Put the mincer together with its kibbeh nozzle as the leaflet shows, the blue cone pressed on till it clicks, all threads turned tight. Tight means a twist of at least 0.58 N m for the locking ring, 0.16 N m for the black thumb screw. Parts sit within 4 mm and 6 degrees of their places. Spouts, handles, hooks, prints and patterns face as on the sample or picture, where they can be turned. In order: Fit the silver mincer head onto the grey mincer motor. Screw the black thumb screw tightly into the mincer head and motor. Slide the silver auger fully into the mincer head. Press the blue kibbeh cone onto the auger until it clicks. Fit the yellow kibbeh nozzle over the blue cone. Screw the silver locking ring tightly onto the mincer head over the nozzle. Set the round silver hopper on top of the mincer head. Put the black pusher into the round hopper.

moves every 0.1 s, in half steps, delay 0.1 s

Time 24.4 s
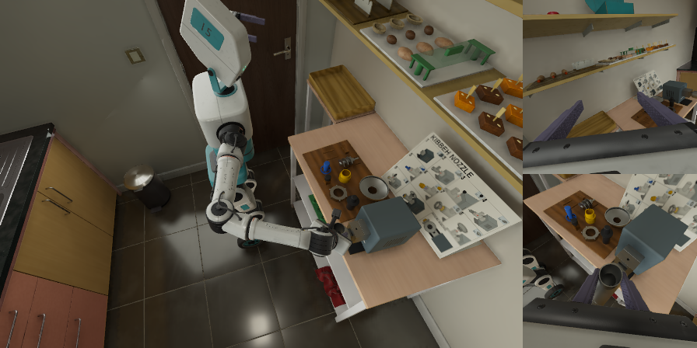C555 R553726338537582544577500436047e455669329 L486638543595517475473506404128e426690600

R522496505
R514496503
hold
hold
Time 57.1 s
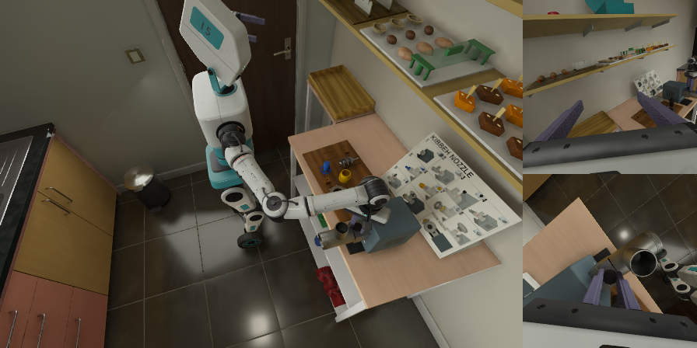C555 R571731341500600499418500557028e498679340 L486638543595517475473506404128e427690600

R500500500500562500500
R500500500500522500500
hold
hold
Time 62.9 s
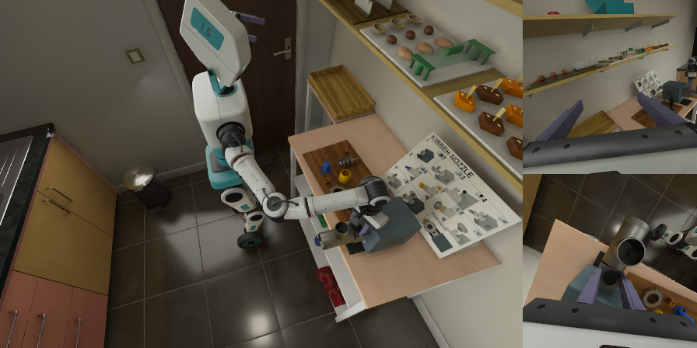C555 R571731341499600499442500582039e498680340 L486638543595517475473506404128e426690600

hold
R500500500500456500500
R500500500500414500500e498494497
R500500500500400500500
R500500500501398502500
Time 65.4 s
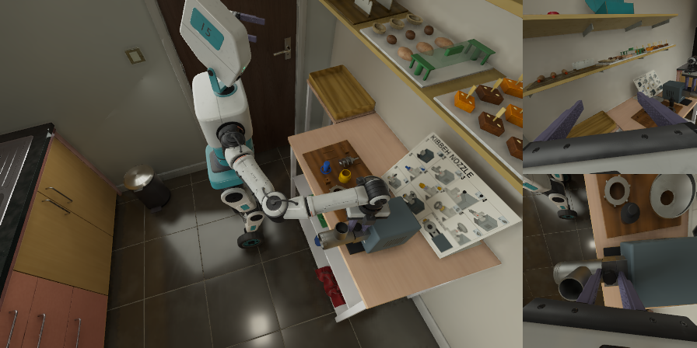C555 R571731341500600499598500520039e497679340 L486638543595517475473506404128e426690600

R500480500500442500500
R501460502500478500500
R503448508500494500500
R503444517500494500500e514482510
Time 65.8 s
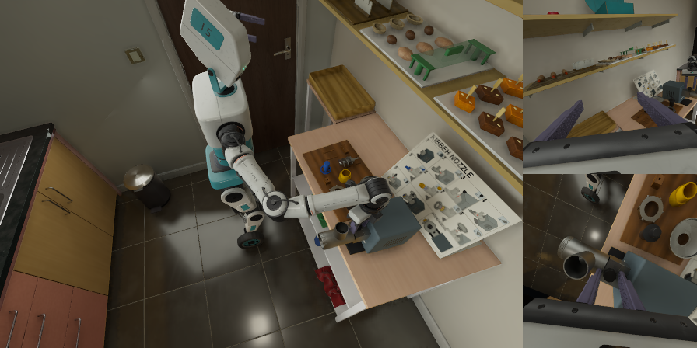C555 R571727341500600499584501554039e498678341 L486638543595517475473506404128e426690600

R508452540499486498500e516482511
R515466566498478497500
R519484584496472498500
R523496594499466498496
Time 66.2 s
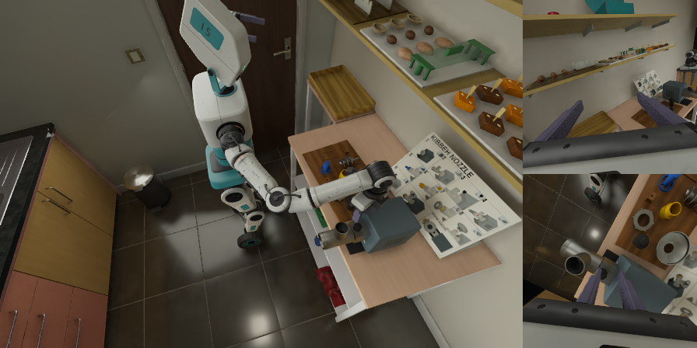C555 R572717349501600499578500562039e502675343 L486638543595517475473506404128e426690600

R525510597500464500500
R525516597500466500500
R525522597501464502500
R527528596502464503500
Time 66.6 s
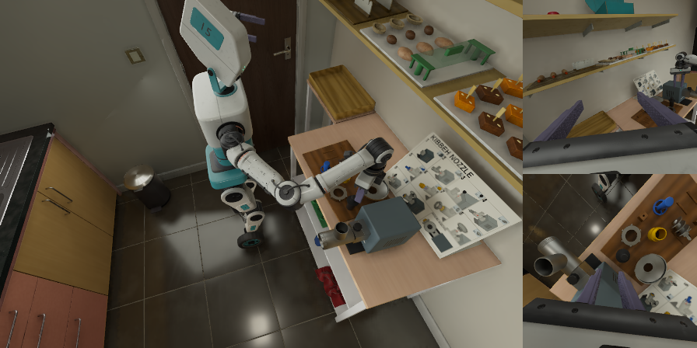C555 R579718373502600498557501582035e512676351 L486638543595517475473506404128e426690600

R528532595504466502500
R528534595503466501500
R526536595503464501500
R526538592504464502500
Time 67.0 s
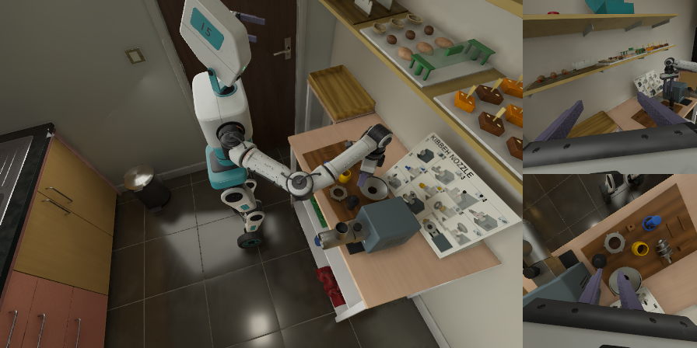C555 R585726394500600500533500595035e521679362 L486638543595517475473506404128e426690600

R526540592502466503500
R526542592501466502500
R525544590502466499500
R525544590502468499500
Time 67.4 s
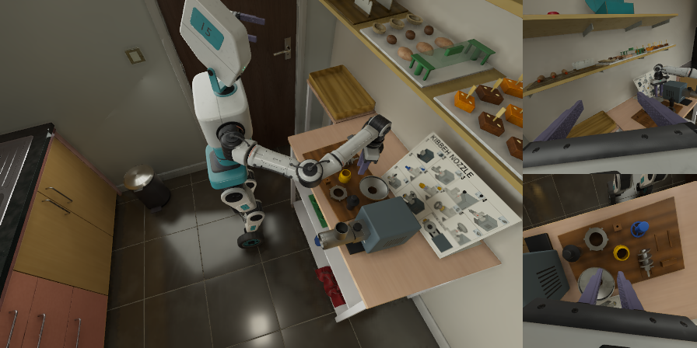C555 R589733412498600501510499600035e528681374 L486638543595517475473506404128e426690600

R525544590502468499500
R523544590501468497500
R521542583500470496500
R519536576500474496500
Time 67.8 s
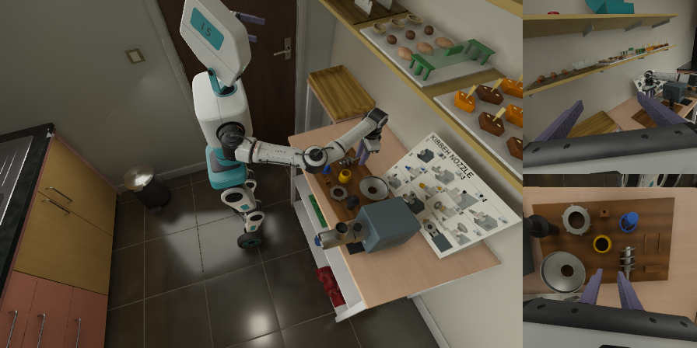C555 R595745435498600501482499598035e534684395 L486638543595517475473506404128e426690600

R513526555499480498500
R508518535499488498500
R506508517501494497500
R503504508
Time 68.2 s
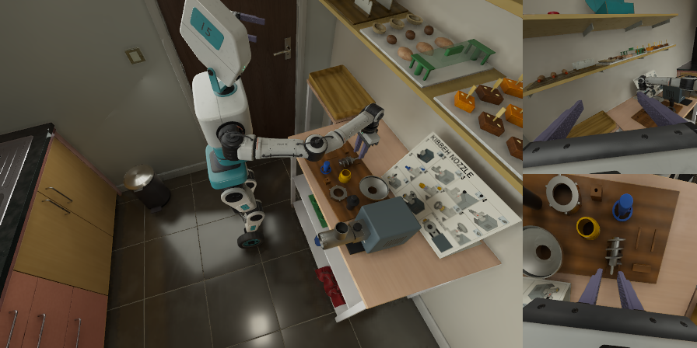C555 R598750445499600500469500595035e535685405 L486638543595517475473506404128e426690600

hold
R501500502500500500500
hold
hold
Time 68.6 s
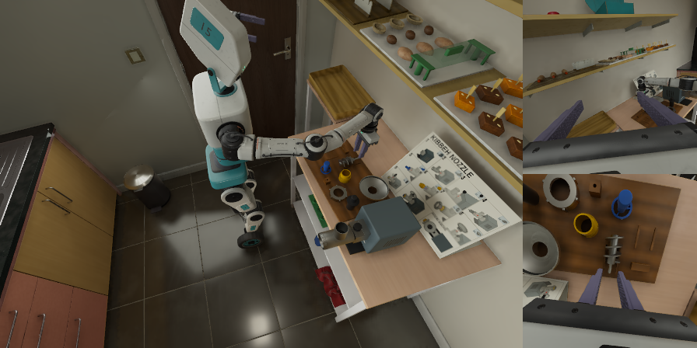C555 R598750446500600500468500595035e535685406 L486638543595517475473506404128e426690600

hold
R502516499
R502532499
R500542500
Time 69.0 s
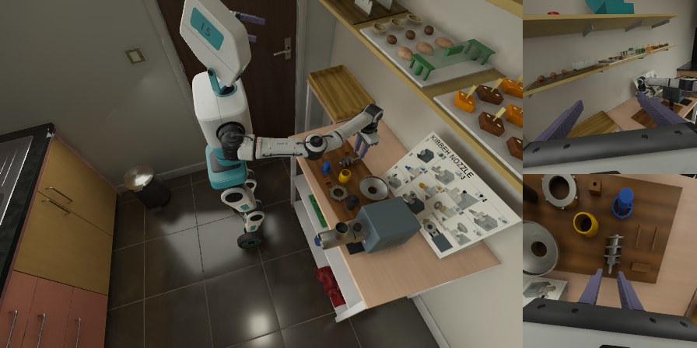C555 R598753446500600500468500595035e534686406 L486638543595517475473506404128e426690600

R500542500
R500538500
R500532500
hold
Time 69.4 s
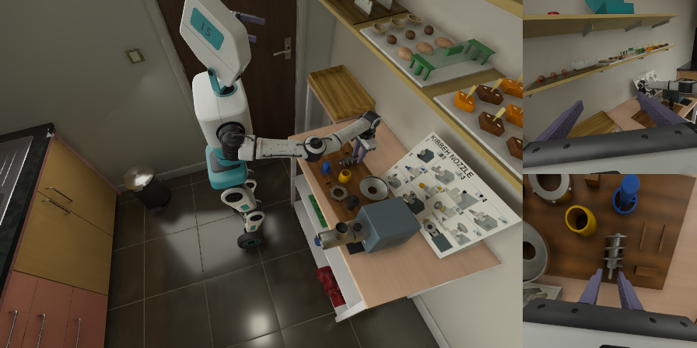C555 R598761446500600500468500595035e534689407 L486638543595517475473506404128e426690600

R500504500
R500500500499500498465
hold
hold
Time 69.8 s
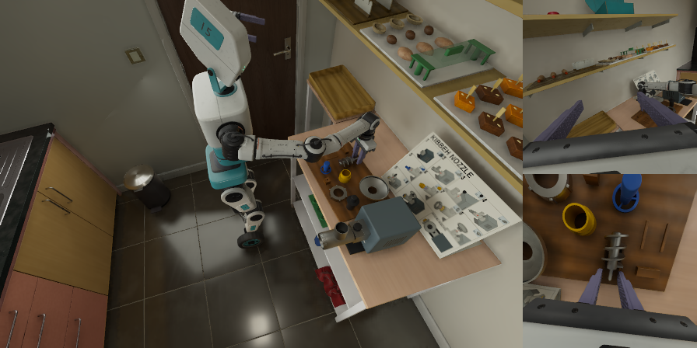C555 R598762446500600500468500595035e534690407 L486638543595517475473506404128e426690600

hold
hold
hold
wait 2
R500484500
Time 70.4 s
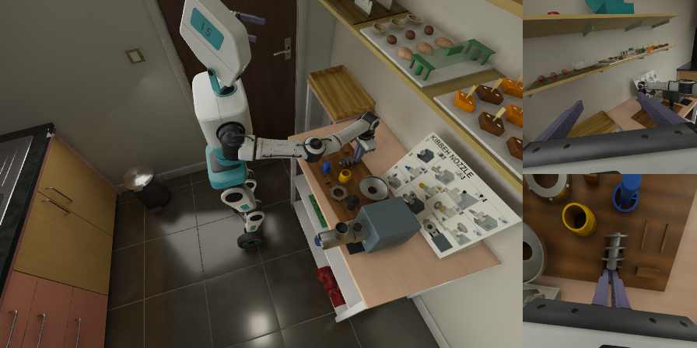C555 R598762446500600500468500595008e534690407 L486638543595517475473506404128e426690600

R500466500
R500450500
R500444500
R498452501
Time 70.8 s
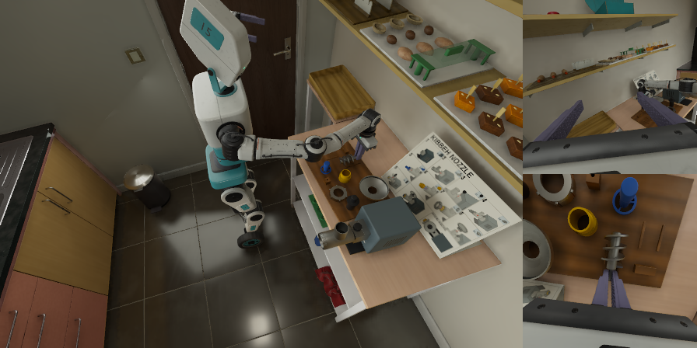C555 R598756446501600500468501595008e534688406 L486638543595517475473506404128e426690600

R498466501501506502500
R499482498501538502500
R500494500500574500500
R500500500498592501500
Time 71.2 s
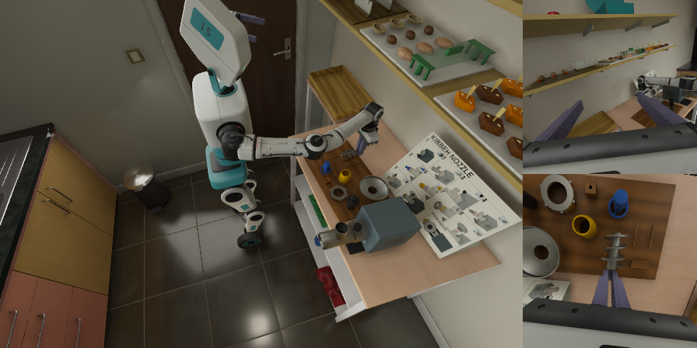C555 R598749446500600500480500598008e535684406 L486638543595517475473506404128e426690600

R498500501498594501500
R498498501500592500500
R500498500500592500500
R499498498501594502500
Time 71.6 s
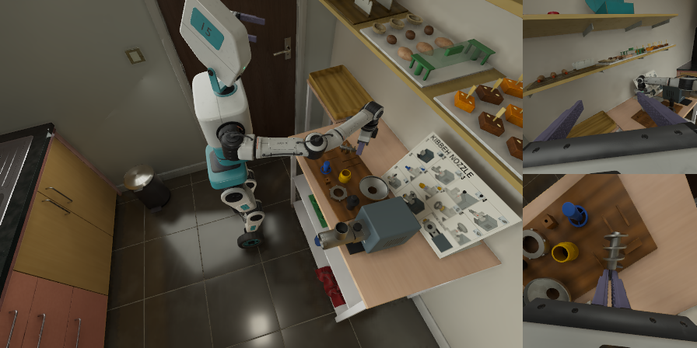C555 R598749446500600499548500588008e535684406 L486638543595517475473506404128e426690600

R498496497501588502500
R488490484498560501500
R477482470494530501500
R461470451490522504500
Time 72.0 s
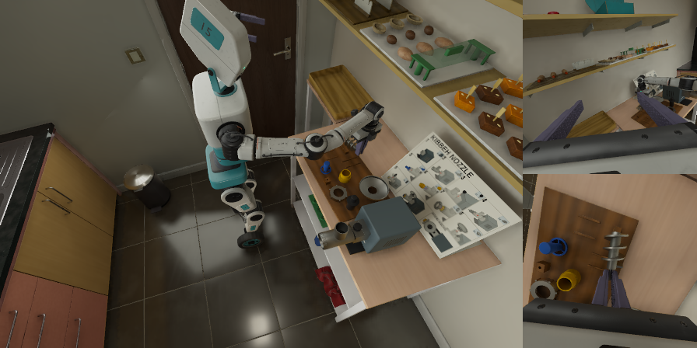C555 R597748445499600499589501545008e535684404 L486638543595517475473506404128e426690600

R447462437488524507500
R437462429487528506500
R433464426489530505500e480480414
R428468425489532502500e476464411
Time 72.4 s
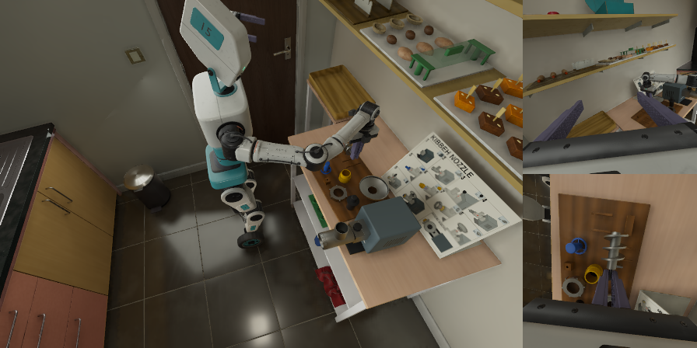C555 R587741432496599490596506527008e533683389 L486638543595517474473506404128e426690600

R423474425489532502500e468458414 Le500498500
R421482426489532502500e465480421
R422484428491532501500e456496421
R421488429494534499500
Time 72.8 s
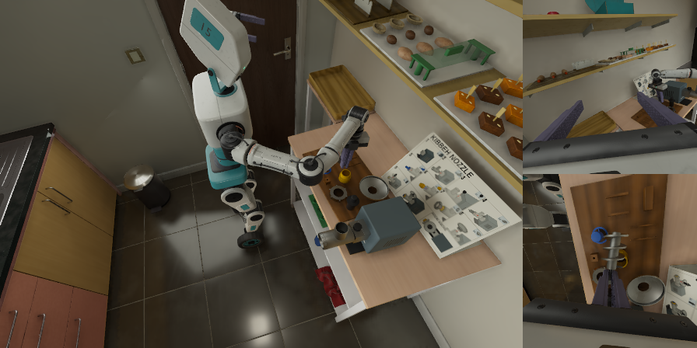C555 R571735415494598483600507503008e526677370 L486638543595517474473506404128e427690600

R421492429493534497500
R420494432495532496500
R420498432497532495500
R422502431497534495500
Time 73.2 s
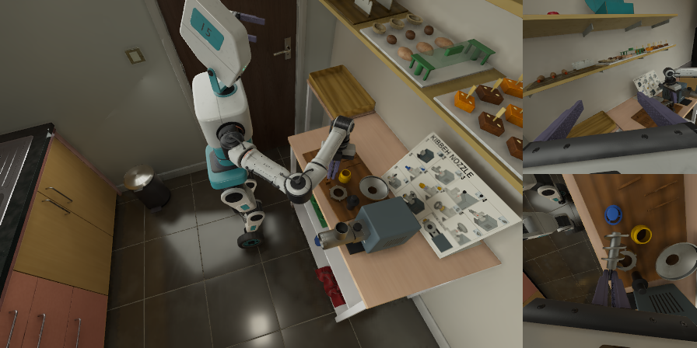C555 R551733398493598480597502475008e510677349 L486638543595517474473506404128e426690600

R422506431499534494500
R422508431500532493500
R424508430500532493500
R426510430500534493500
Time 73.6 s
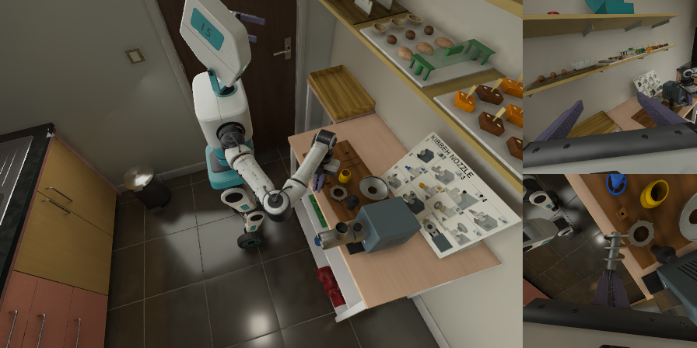C555 R534735383494598481587496451008e489678336 L486638543595517474473506404128e426690600

R428514429502534492500
R431514427504534491500
R433516426505534490500e359498481
R438518423505532490500e356504495
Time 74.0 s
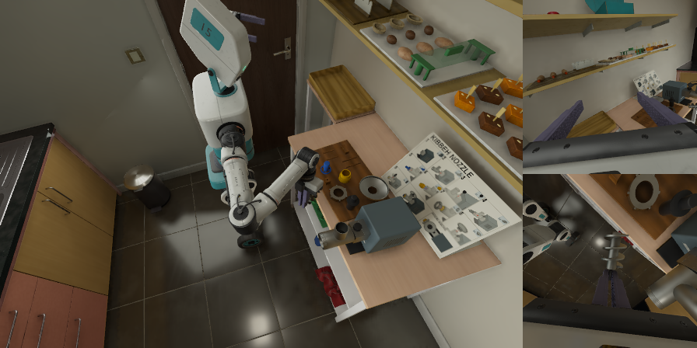C555 R519738367496599484571491430008e460677329 L486638543595517474473506404128e427690600

R443518423505532490500
R449516418506534491500
R461514414509534492500
R476512409512532493500e427506522
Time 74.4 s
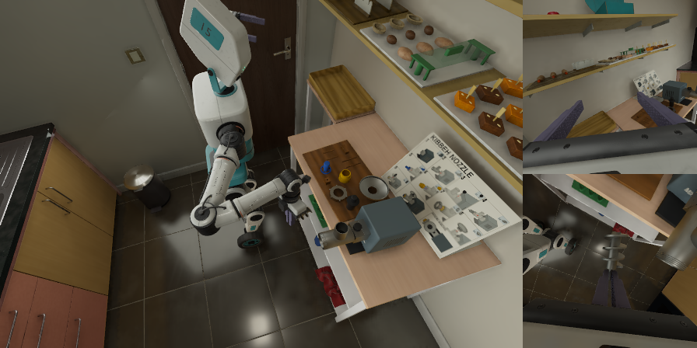C555 R507742349500599490550491414008e433677333 L486638543595517474473506404128e427690600

R490510405513530494500e460512515
R501508407511528495500e489508505
R507506420510524496500e500508500
R518502453505514497500
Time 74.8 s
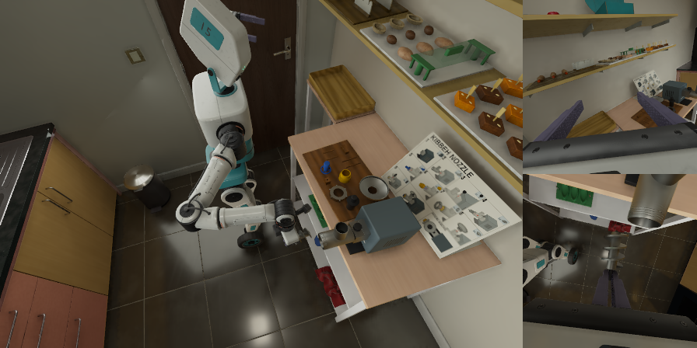C555 R505744331503600499532498405008e428679335 L486638543595517474473506404128e427690600

R527498486502506499500
R521498503
R510498505
R504498502
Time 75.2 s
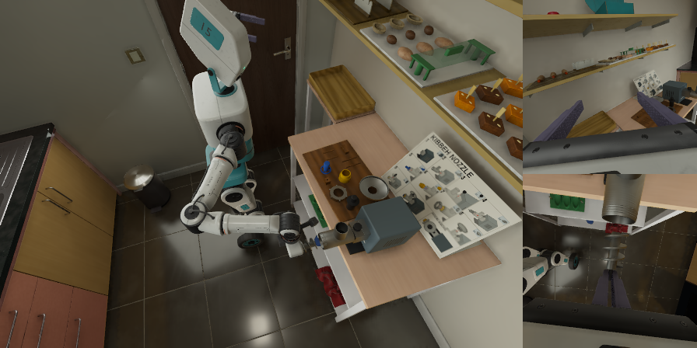C555 R509745325503600501525500403008e432679333 L486638543595517475473506404128e427690600

hold
hold
R501498502499500498500
hold
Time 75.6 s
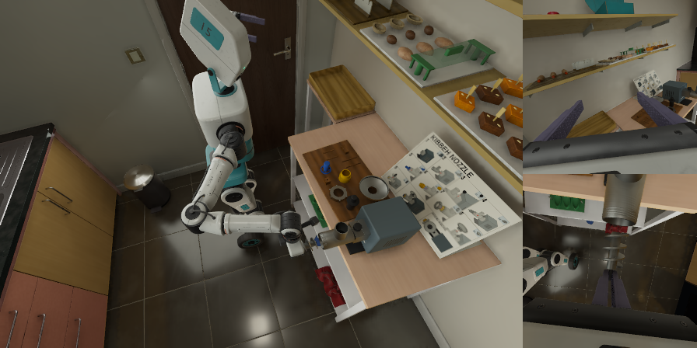C555 R509745325503600501525500403008e433679333 L486638543595517475473506404128e427690600

R500498500
hold
hold
R511498503
R522498505502502499500
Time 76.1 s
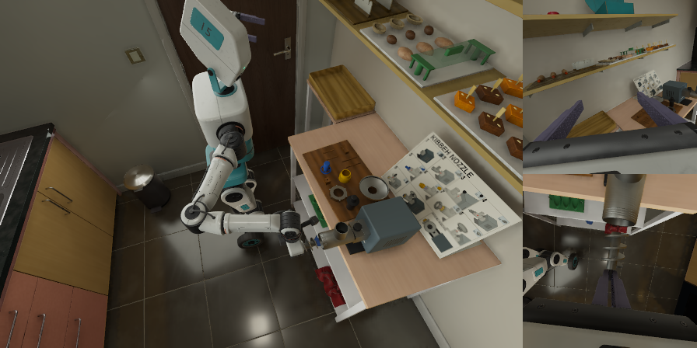C555 R510745325504600501525500403008e432679333 L486638543595517475473506404128e427690600

R530496507
R532496506
R533498508
R534498509499500498500
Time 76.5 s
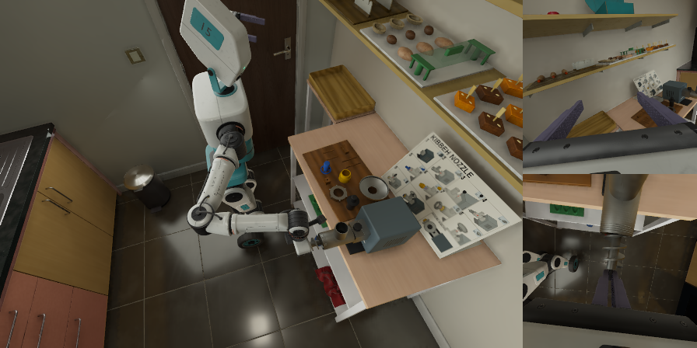C555 R517744327504600501524500403008e440678331 L486638543595517475473506404128e427690600

R530498510
R524498509e524506497
R520498506
R515500502
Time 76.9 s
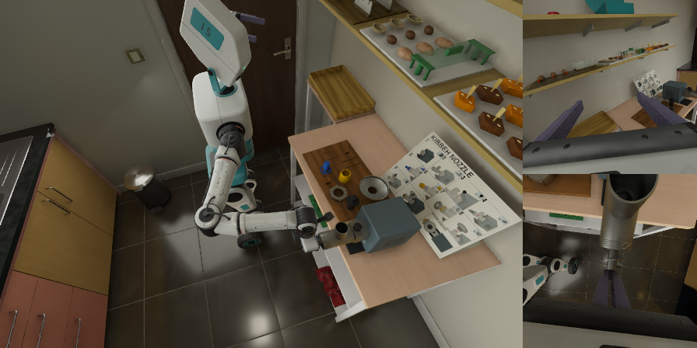C555 R523744329504600501524500403008e445679330 L486638543595517475473506404128e427690600

R512500500
R512498500
R514494503
R514494503
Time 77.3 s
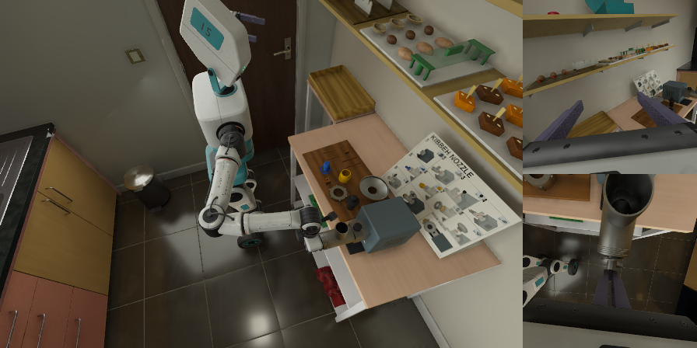C555 R526744329504600501524500403008e448678329 L486638543595517475473506404128e427690600

R512496504
R513498506
R513500506
R514502503
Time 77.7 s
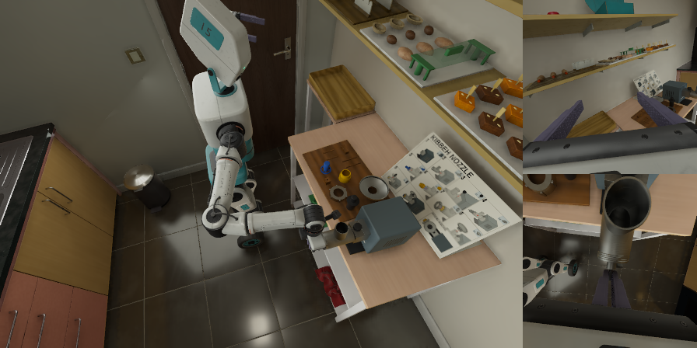C555 R528744330504600501524500403008e451678329 L486638543595517475473506404128e427690600

R513500502
R514496500
R513494502
R512494504
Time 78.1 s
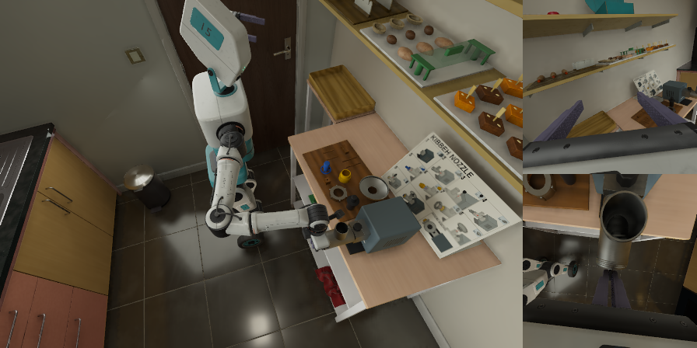C555 R531744331504600501524500403008e453678329 L486638543595517475473506404128e427690600

R512498504
R514500503
hold
hold
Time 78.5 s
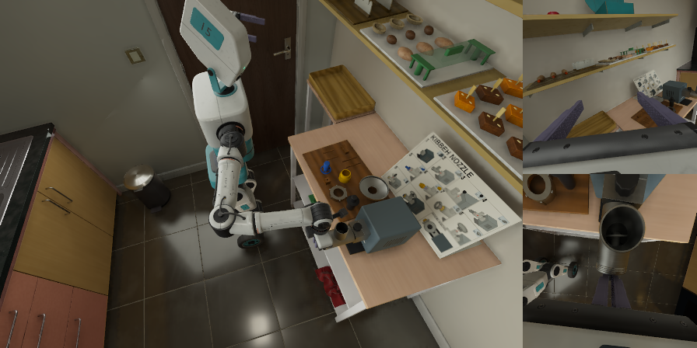C555 R534744331504600501524500403008e456678329 L486638543595517475473506404128e427690600

hold
R500500500500500500510
R501500502500500500507
hold
hold
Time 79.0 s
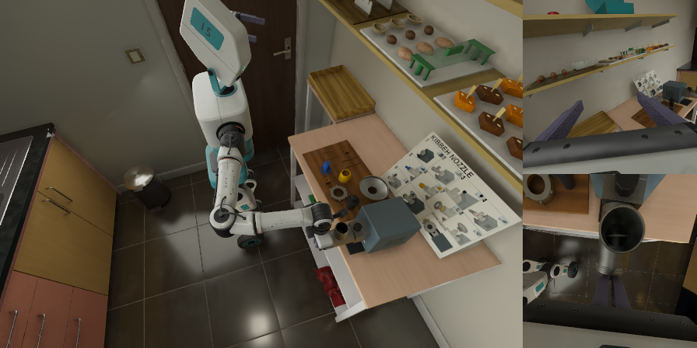C555 R534744331504600501524500403008e456678329 L486638543595517475473506404128e427690600

hold
hold
R499500498501500497500
R499502498503500489500
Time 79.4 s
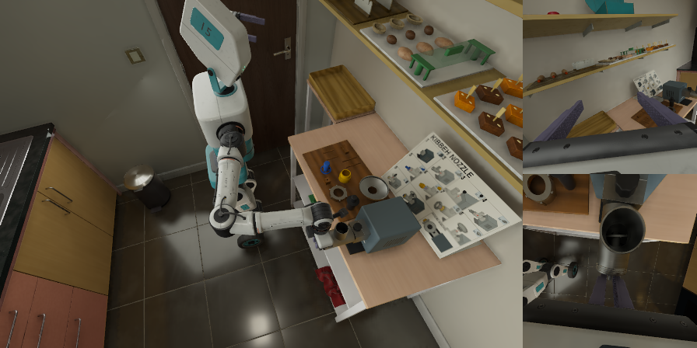C555 R534744331504600501524500403015e455678329 L486638543595517475473506404128e427690600

R497502499505500481500
R496500500508500474500e439516507
R496500500509500469500
R497502499509500466500
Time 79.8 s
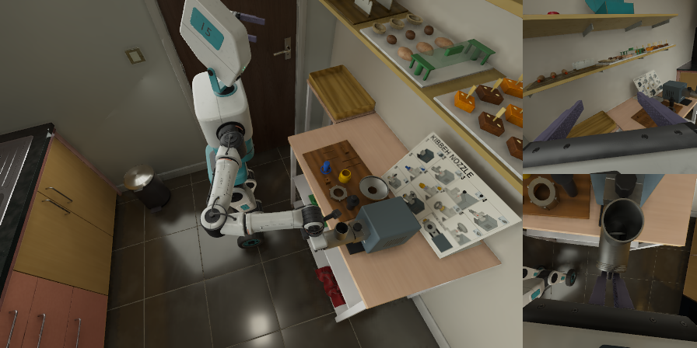C555 R533744331520598505524500403015e442681330 L486638543595517475473506404128e427690600

R494502499508500464500
R494500499508500464500e424538529
R496498498509500466500
R497498499509500469500
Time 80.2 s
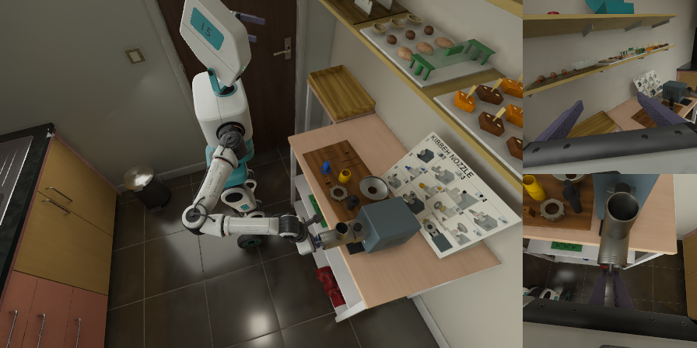C555 R532744331542590510524500403015e429685335 L486638543595517475473506404128e427690600

R496498500506500472500
R496498500506500480500
R499500498504500488500
hold
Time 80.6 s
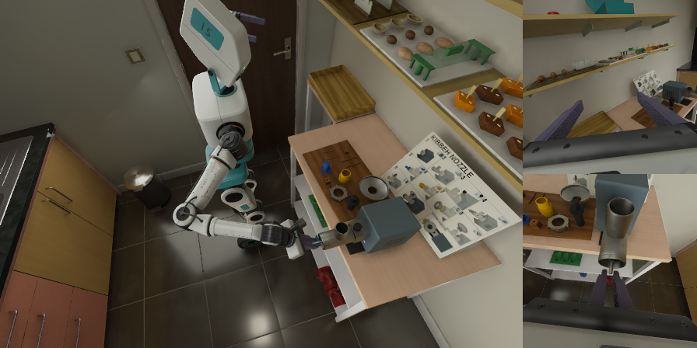C555 R531744331560579515524500403015e419693341 L486638543595517475473506404128e427690600

R500500500
hold
R500500500500500500485
hold
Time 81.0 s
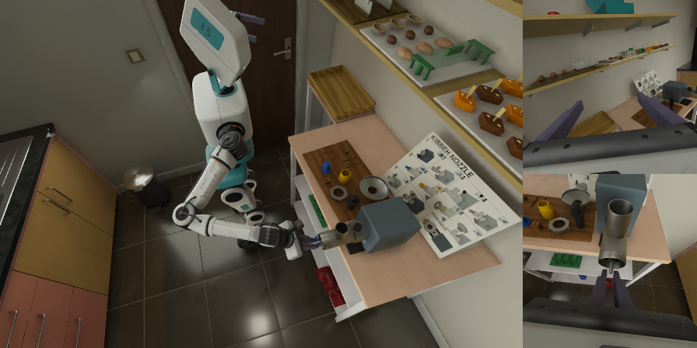C555 R531744331561577515524500403015e418694342 L486638543595517475473506404128e427690600

hold
hold
R500498500
R499498503
R504498502
